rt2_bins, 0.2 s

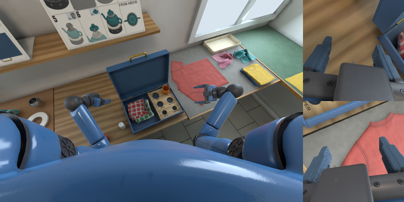R 475 -311 128, 34 53 -78, 89 8 45, 93. L 443 327 129, 54 -21 -81, -36 -93 0, 79. Base. Head 0 63. Camera 94 0 783, 45 0 -89, 0 -100 0

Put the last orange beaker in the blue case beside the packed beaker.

0 128 128 128 128 128 128 4 150 148 126 127 129 115 40 128 128 128 128 128
